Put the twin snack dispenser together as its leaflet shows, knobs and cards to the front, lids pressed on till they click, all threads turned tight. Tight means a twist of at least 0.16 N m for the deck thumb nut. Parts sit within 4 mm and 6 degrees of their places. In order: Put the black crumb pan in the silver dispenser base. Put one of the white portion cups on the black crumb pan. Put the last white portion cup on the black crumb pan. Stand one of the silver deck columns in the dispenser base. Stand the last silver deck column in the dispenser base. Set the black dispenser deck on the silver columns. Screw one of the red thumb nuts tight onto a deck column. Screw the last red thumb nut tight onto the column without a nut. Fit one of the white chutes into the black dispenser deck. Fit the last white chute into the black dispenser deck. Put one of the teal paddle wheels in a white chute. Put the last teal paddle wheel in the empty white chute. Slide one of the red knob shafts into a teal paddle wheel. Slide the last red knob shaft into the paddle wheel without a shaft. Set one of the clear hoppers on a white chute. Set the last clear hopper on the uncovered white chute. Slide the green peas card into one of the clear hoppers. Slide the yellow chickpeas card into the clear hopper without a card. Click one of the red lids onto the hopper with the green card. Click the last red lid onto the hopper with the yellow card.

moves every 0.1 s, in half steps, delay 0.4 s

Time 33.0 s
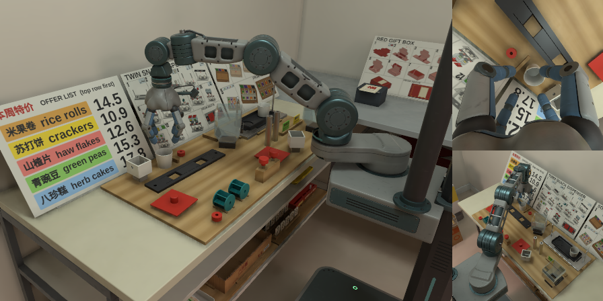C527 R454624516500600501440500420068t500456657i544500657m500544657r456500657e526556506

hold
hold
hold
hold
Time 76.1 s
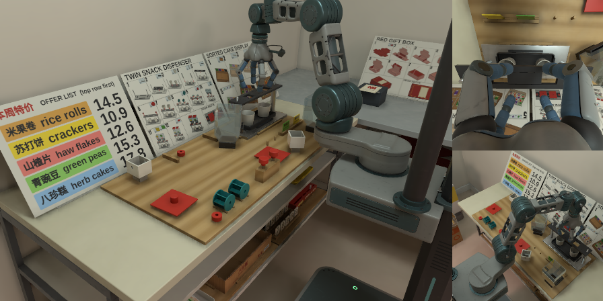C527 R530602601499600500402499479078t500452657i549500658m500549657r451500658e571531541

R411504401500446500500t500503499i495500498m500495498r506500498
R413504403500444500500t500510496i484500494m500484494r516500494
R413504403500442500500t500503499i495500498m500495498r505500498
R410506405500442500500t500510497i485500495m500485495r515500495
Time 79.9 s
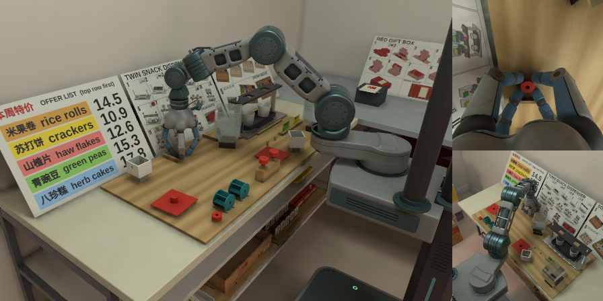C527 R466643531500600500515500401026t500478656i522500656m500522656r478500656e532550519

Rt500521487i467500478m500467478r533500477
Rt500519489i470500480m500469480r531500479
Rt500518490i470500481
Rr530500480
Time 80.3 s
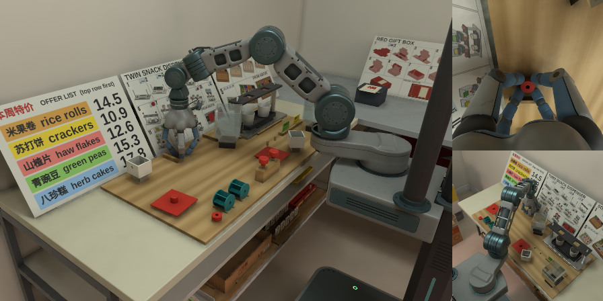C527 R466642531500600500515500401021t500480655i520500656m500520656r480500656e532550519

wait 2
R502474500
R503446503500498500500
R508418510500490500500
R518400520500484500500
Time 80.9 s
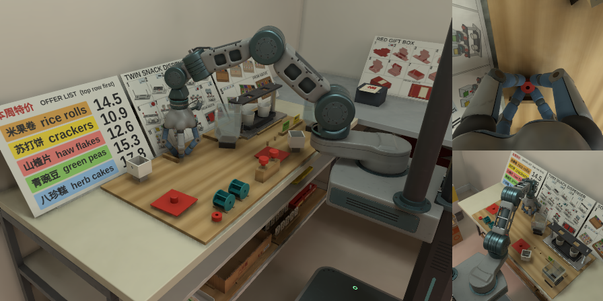C527 R466642531500600500515500401020t500481655i520500655m500520655r481500655e532550519

R535392536500480500500
R553392550500476500500e552460513
R568408566500472498500e559460521
R580426577500472498500e565464531
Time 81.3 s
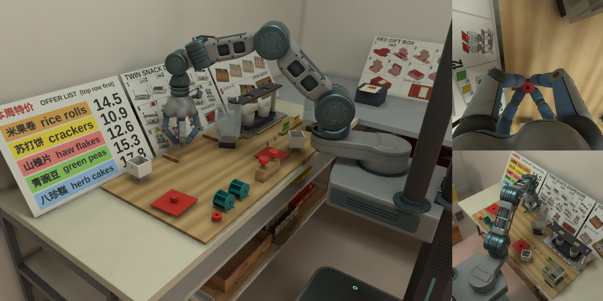C527 R468627533500600500521500402020t500481655i520500655m500520655r481500655e537545519

R590446587498472498500e568468535
R595460592498472498500
R595470592500474498500i471500482
R595478592500476498500
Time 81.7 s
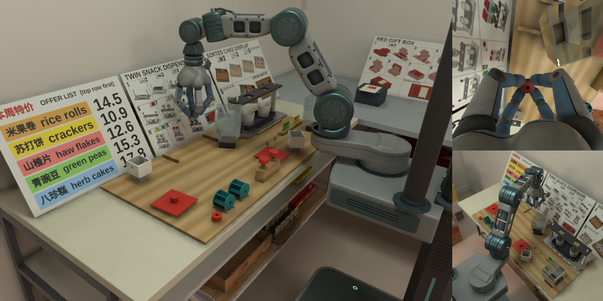C527 R481607547499600501539501408020t500481655i520500655m500520655r481500655e550536524

R588490587500480498500
R576500576500486500500
R552514552500492500500
R534522532
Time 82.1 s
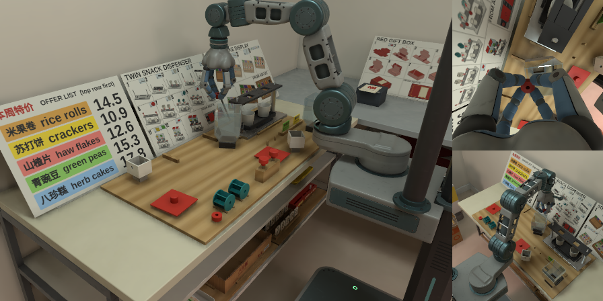C527 R501600566500600500556500417020t500481655i520500655m500520655r481500655e565531531

R514518513
hold
R500500500
hold
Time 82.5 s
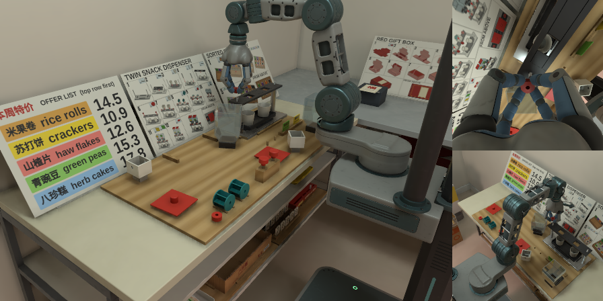C527 R513602578500600500562500422020t500481655i520500655m500520655r481500655e572530536

hold
hold
hold
hold
hold
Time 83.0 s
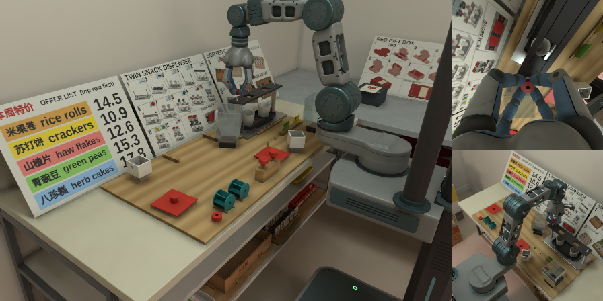C527 R514603579500600500562500421020t500481655i520500655m500520655r481500655e572530536

R500502500
R500506498
R500510498i472501483m500469479r531501479
R500510500
R500508500
R502508500
R502510500
R500512502
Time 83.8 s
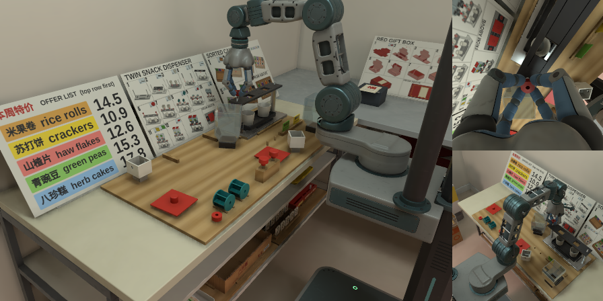C527 R514604578500600500562500421020t500481655i520500655m500520655r481500655e572530536

R500510502
R502510500
hold
hold
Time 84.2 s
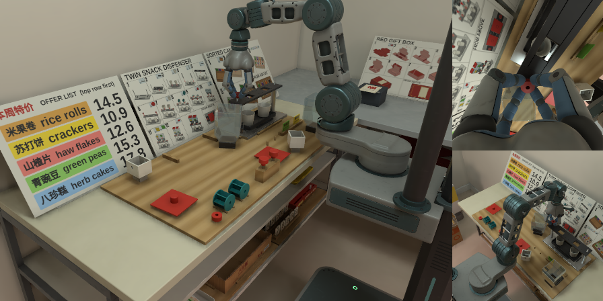C527 R514606578500600500562500421020t500481655i520500655m500519655r481500655e572530537

R502502502
hold
hold
R502502502500548500500t500515492i476501486m499472482r528501482
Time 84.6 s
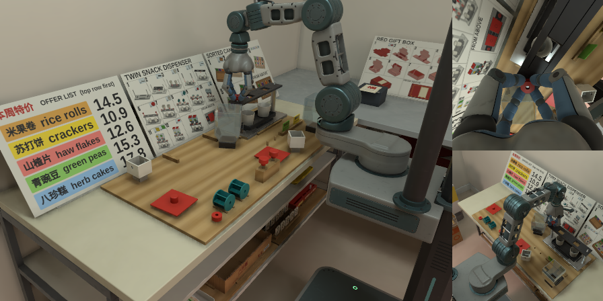C527 R514608578500600500562500422020t500481655i520500655m500519655r481500655e571530537

R500502500500596500500t500513493i478501488m499474484r526501484
R500502500500616500500t500512494i480501489m499476485r524501485
R500502502500618500500i481501490m499477486r523501486
R502502502500620500500t500511495i482501491m499478487r522501487
R502502502500620500500i482501491m499478487r522501487e483502482
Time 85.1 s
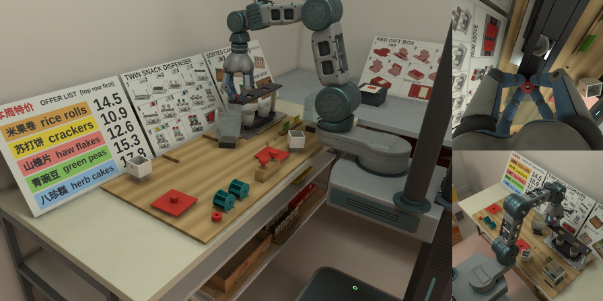C527 R514608578500600500533500406020t500481655i520500655m500520655r481500655e571530536

R502502502500618500500t500510495i483501492m499479488r521501488
R502502500500618500500i483501492m499479488r521501488
R502502500500620500500i483501492m499479488r521501488
R500502500498620500500i483501492m499479488r521501488
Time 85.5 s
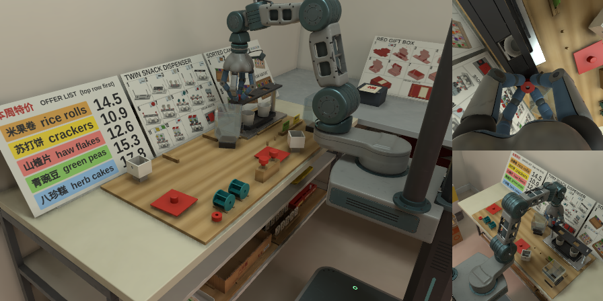C527 R514608578500600500449500414020t500480655i520500655m500520655r481500655e568530533

R500502500498618500500
R502502500500618500500
R502502500500618500500i483501492m499480488r520501488
R500502500500618500500
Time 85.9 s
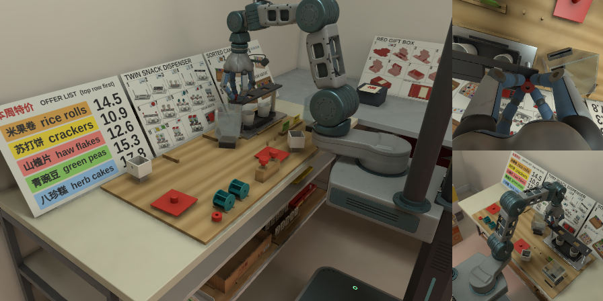C527 R514608578500600500401500483021t500480655i520500656m500520655r481500655e566531530

R500502500500618500500
R500502500500618500500
R500502500500618500500
R500502500500618500500
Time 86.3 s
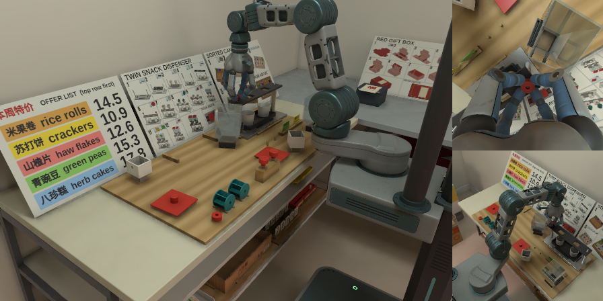C527 R514608578500600500423500564021t500480655i520500656m500520655r481500655e564531528

R500502500500618500500
R500502500500618500500
R500502502500618500500
R500502502500618500500
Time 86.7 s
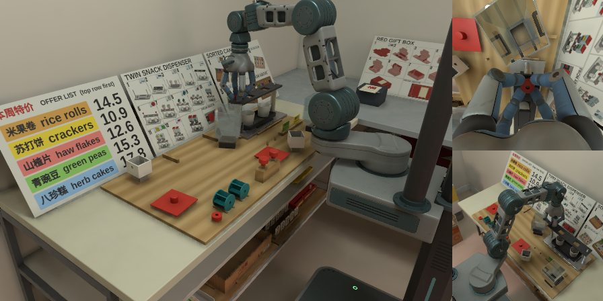C527 R514608578499600500499500600021t500480655i520500656m500520655r481500655e563532526

R500502502500618500500t500510496i484501493m499480489r520501489
R500502502500618500500
R500502502500618500500
R500502502500618500500e490510492
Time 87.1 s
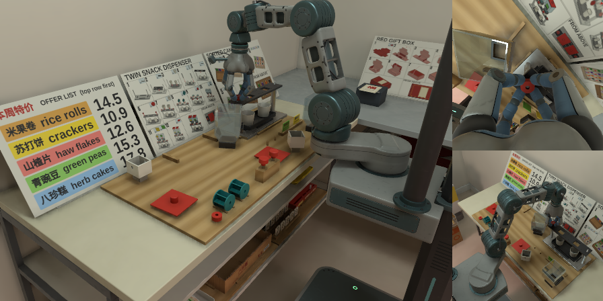C527 R514608578500600500575500566021t500480655i520500656m500520655r481500655e562533525

R500502502500618500500
R500502500500610500500
R500502502500570500500
hold
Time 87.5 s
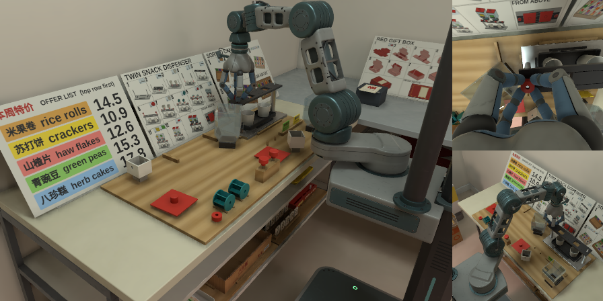C527 R514608578500600500599500485021t500480655i520500656m500520655r480500655e560534524

hold
hold
Rt500505498i492500497m500489495r511500495
R500502500500490500500t500499500i501500500m500499500r499500500
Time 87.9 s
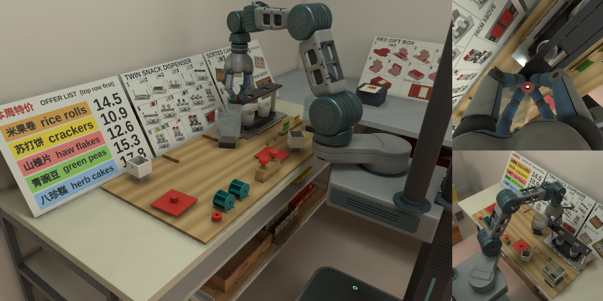C527 R514608578500600500578500438021t500480655i520500656m500520655r480500655e560535523

R500502500500450500500t500498500i502500500m500502500r498500500
R500504500498406500500t500497500i503500500m500503500r497500500
R500502502498386500500
R500500502500382500500
R500498500500382500500
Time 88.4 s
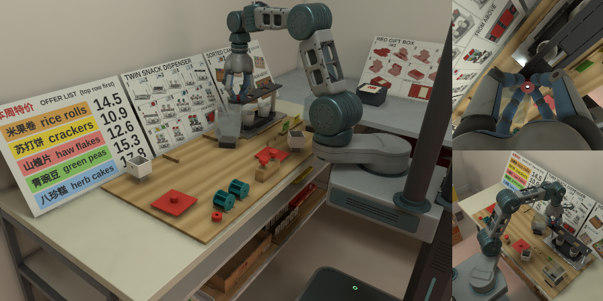C527 R514608578500600501586500450024t500478656i522500656m500521656r479500656e560534523

R502500498500382500500
R502500500500382500500t500498501i503500501m500502501r498500501
R500500500500382500500t500497501m500503501r497500501
R500498500500382500500i503500501
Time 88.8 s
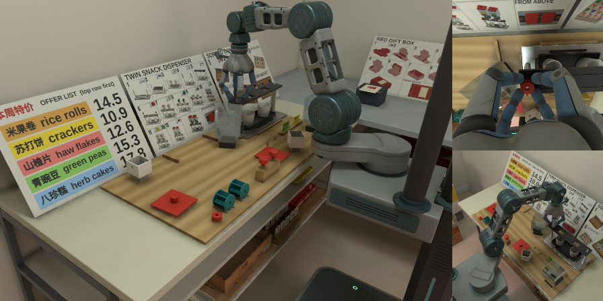C527 R514609578500600500595500532028t500476656i523500656m500523656r477500656e561533525

R500498500500382500500t500498501i502500500m500503501r497500501e503498505
R500500500500382500500i502500500
R498500500498382500500t500499501
R500500502498382500500
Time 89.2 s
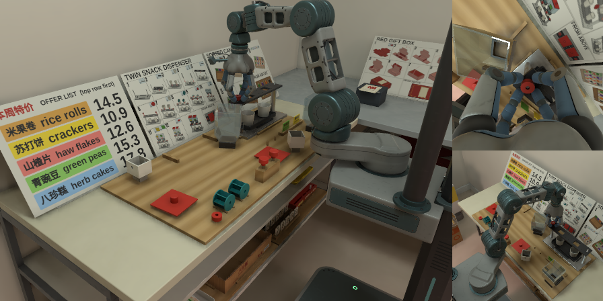C527 R514608578500600501536500593032t500474656i526500657m500525656r474500657e562532526

R502500502500382500500t500499500
R500500500500382500500
R500500498500384500500
R500500500500384500500
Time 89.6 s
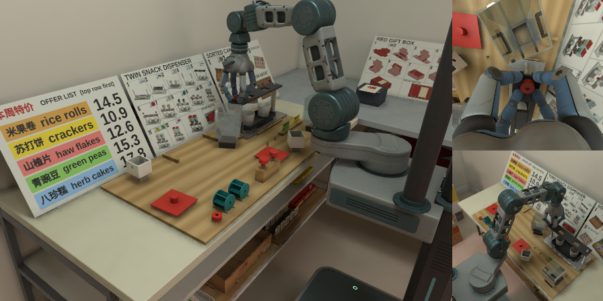C527 R514608578500600500452500588035t500473658i528500657m500527657r473500657e564532528

R500498500500382500500e505498505
R500498500500382500500
R500500500500382500500
R500500500500382500500
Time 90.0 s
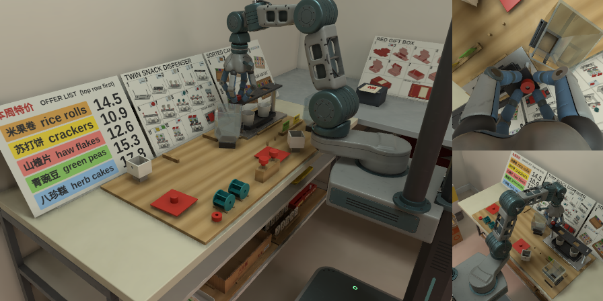C527 R514608578500600500402500520036t500472657i528500657m500527657r473500657e566531530

R500500500500382500500
R500500500500382500500
R500500500500382500500
R502500500500384500500
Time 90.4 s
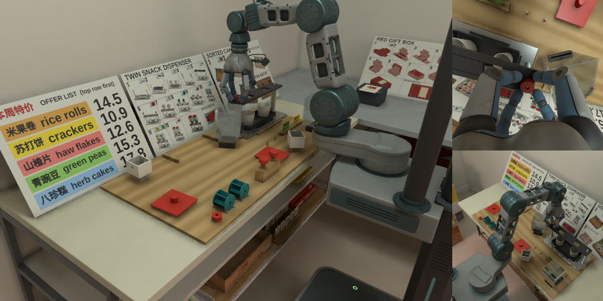C527 R514608578500600500422500438036t500472657i528500657m500527657r473500657e567530532

R500500500500384500500
R500500500500382500500e508498508
R500500500500390500500
R500498500500430500500
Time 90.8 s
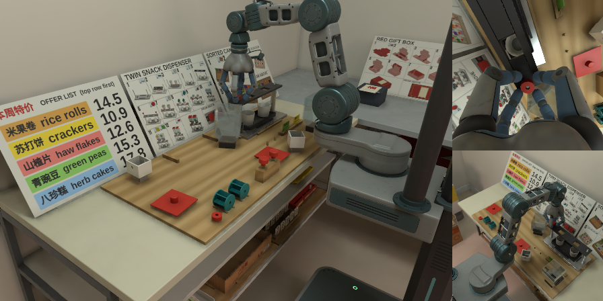C527 R514608578501600500497500400036t500472657i528500657m500527657r473500657e569530535

R500498500500474502500
R500500500
hold
Rt500506500i495500500m500495500r505500500
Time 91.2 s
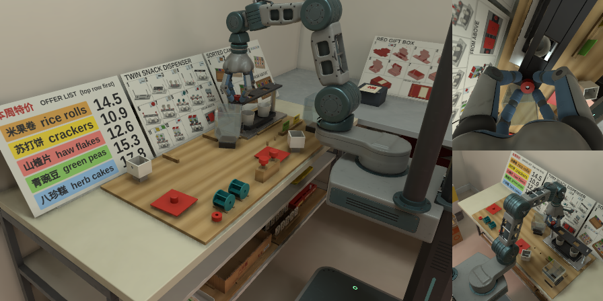C527 R514608578501600500565500424036t500472657i528500657m500527657r473500657e571530537

R500500500500502500500t500510500i490500500m500491500
R500500500500512500500t500505500i496500500m500496500r505500500
R500500500500552500500t500505500i495500500m500496500r505500500
R500500500500594500500t500499500i501500500m500501500r505500500
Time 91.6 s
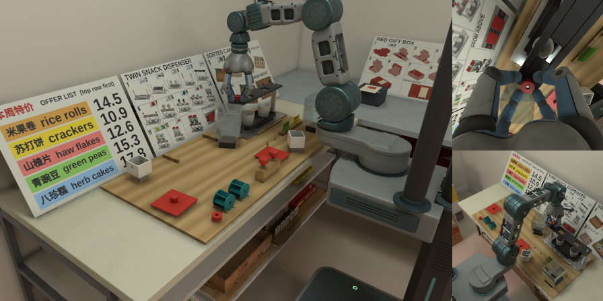C527 R514608578500600500566500425035t500473657i527500657m500527657r473500657e571530537

R500500500500614500500t500505498i494500498m500494498r505500498
R500500500500616498500t500510495i485500493m500485493r513500493
R502500500500618498500t500516492i476500487m500477488r520500488
R500500500500618500500t500516492i476500487m500477488r521500488
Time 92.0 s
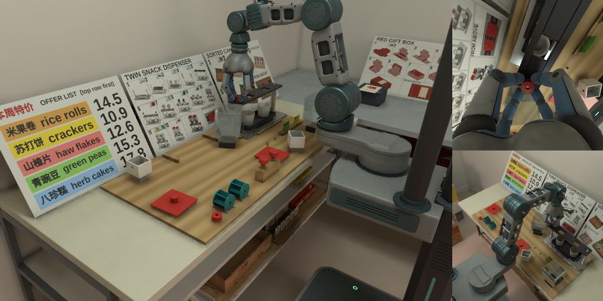C527 R514608578500600500535500406024t500479658i522500658m500522658r479500658e571530536

R500498500500618500500t500515492i477500487e487502483
R500498500500618500500m500478488
R500498500500618500500
R500498500500616500500
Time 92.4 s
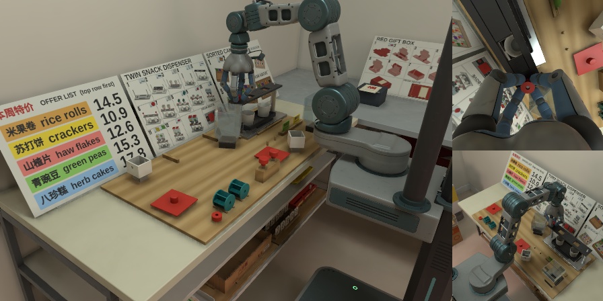C527 R514609578500600500451500413020t500481657i520500657m500520657r481500657e568530533

R500498500500616500500
R500498500500618500500
R500498500500618500500
R500498500500618500500
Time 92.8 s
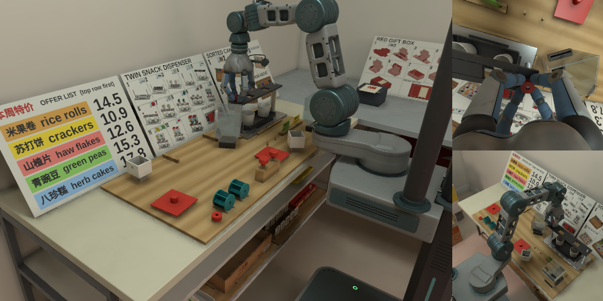C527 R514609578500600500402500481020t500481657i520500657m500520657r481500657e566531530

R500498500500618500500
R500498500500618500500
R500498500500616500500
R500498500500616500500
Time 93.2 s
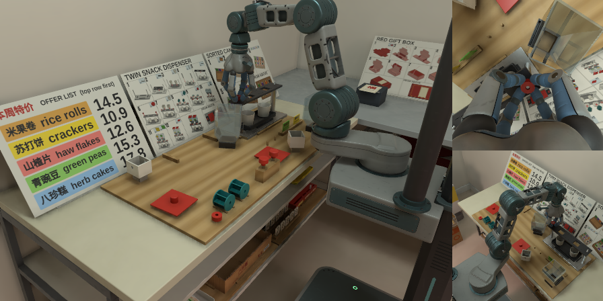C527 R514609578500600500422500563020t500481657i520500657m500520657r481500657e564531528

R500498500500618500500
R500498500500618500500
R500498500500618500500
R500498500500618500500e490508488
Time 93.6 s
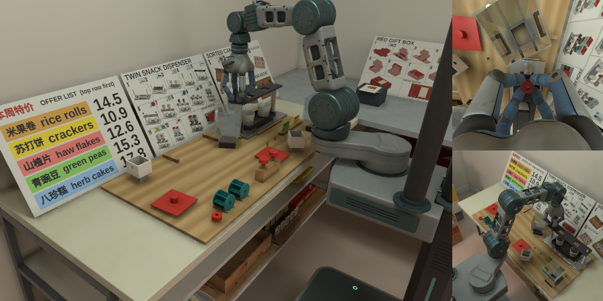C527 R514609578500600500497500600020t500481657i520500657m500520657r481500657e563532527

R500498500500618500500
R500498500500618500500
R500498500500616500500
R500498500500616500500
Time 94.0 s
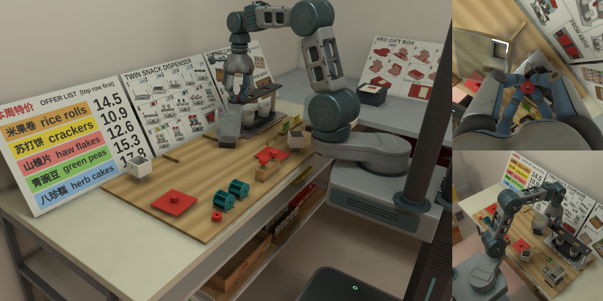C527 R514609578500600500575500567020t500481657i520500657m500520657r480500657e561533525

R500498500500618500500
R502498500500610500500t500514493m501478487
R502498500500570498500i477499487m501478487
Ri477499487m501478487
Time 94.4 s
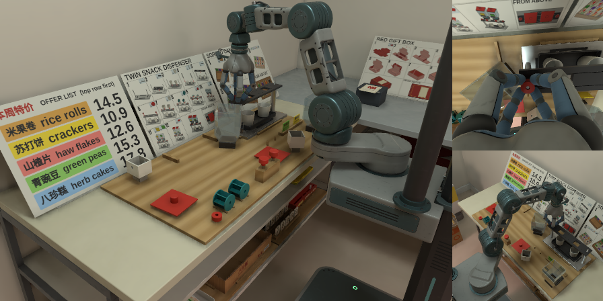C527 R514609578500600500599500487020t500481657i520500657m500520657r481500657e560534524

R500498500500504500500i477499487m501478488
Ri477499487m501478488r521499488
Ri477499487m501478488r520499488
Ri477499487m501478488r520499488
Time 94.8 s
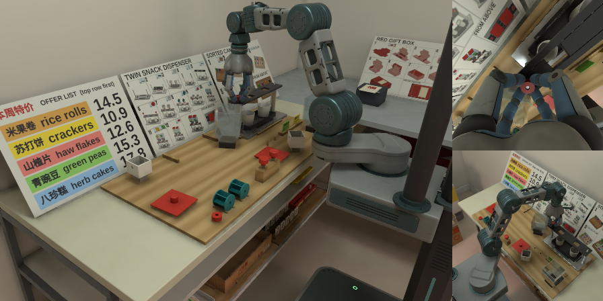C527 R514609578501600500579499438020t500481657i520500657m500520657r480500657e559535523

Ri477499487m502478487r520499488
Ri477499487m502478487r520499488
R502496500i477499487m502478487r520499488
Ri477499487m502478488r520499489
Ri477499487m502478488r520499489
Ri477499487m502478488r520499489
Ri477499487m502478487r520499488
Rt500507497i488499494m501489494r511499495
R500496500500498500500t500499500i501500500m500500501r500500501
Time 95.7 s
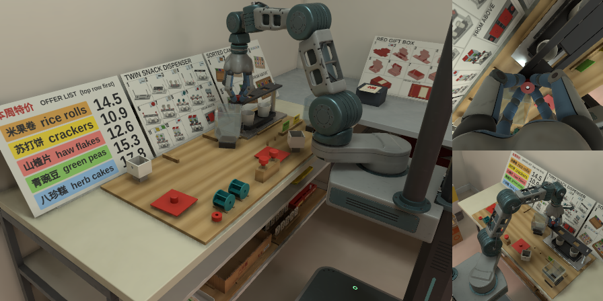C527 R514609578500600500579500438020t500481657i520500657m500520657r480500656e560535523

R500496500500472500500t500498500i502500500m500502500r498500500
R500496500500426500500t500496500i504500500m500504500r496500500
R500498500500394500500t500494500i506500500m500506499r494500499
R502500500500384500500t500494500m500506500r494500500
R500500500500382500500m500504500
R500500500500382500500e503498503
R500500500500382500500
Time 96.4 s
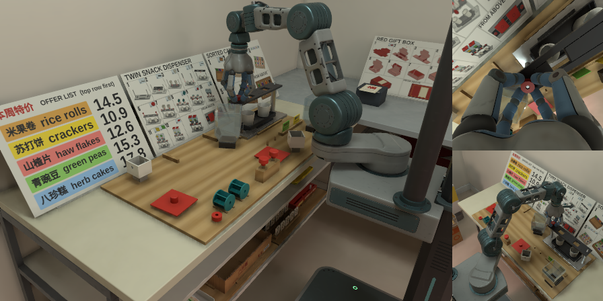C527 R514608578500600500595500470027t500477657i523500657m500523657r477500657e560534524

R500500498500382500500
R502500500498382500500
R502500502498382500500
R500500500500382500500
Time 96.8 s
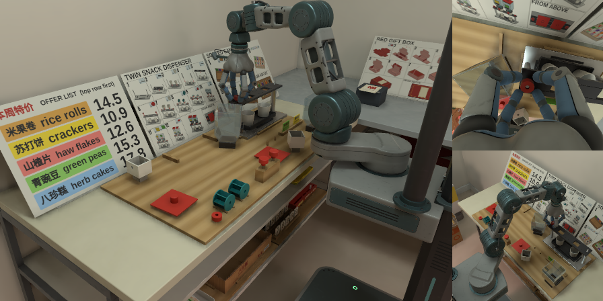C527 R514608579500600501585500553037t500472657i527500657m500528657r472500657e561533524

R500498500500384500500
R500498500500384500500
R500500500500382500500e503498505
R500500500500382500500
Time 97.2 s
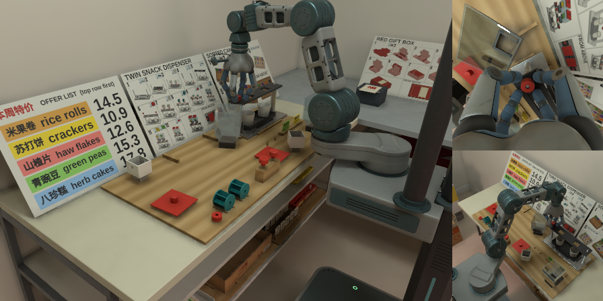C527 R514608579500600500514500599037t500472657i528500657m500528657r472500657e563532526

R498498498500382500500
R500500500500382500500
R502500500500382498500
R500498500500384498500
